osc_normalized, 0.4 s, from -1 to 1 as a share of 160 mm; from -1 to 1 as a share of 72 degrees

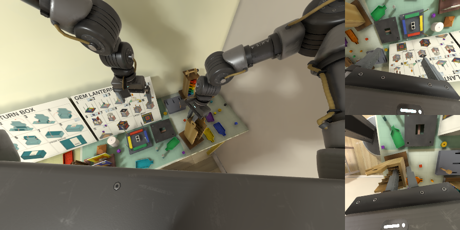R 426 -79 196, -12 17 -98, 81 59 0, 22. L 440 181 310, 0 0 -100, 0 100 0, 110. Base. Camera 119 3 710, 53 3 -85, 5 -100 0

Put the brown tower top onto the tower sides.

[0.013, 0.007, 0.138, 0.000, 0.000, -0.007, -0.13, 0.000, 0.000, 0.000, 0.000, 0.000, 0.000, -1.00, 0.000, 0.000, 0.000]
